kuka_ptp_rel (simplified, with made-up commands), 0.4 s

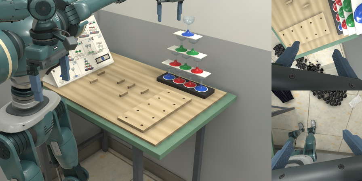R joints -10 126 36 122 -49 88 -134, 319 -267 416, 0 0 -100, 0 -100 0, 110. L joints 114 72 -87 89 -82 116 -37, 416 447 409, 0 0 -100, 83 55 0, 74. Torso joints 502. Base. Camera 804 -887 807, -33 81 -48, 93 37 -1

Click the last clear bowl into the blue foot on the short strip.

END
